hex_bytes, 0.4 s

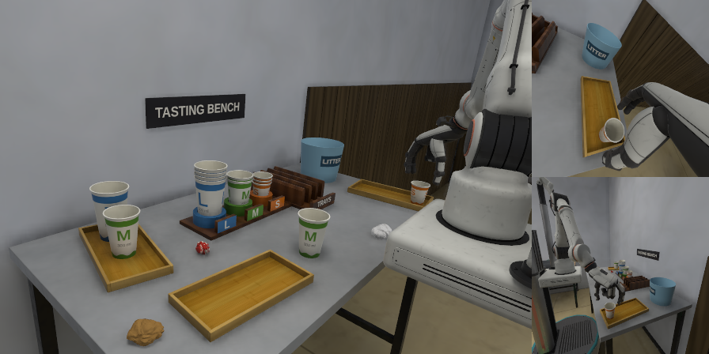R 574 352 1214, -1 100 -1, -32 0 95, 103, tips 21 4 176, 34 129 178, 9 129 178, -14 57 94, -30 55 84. Base. Camera 1271, 2 31 95, 100 -7 0

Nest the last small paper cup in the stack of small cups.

7C47F58267FC80180A3D9800800800800800800800800800800800800800800800800800800
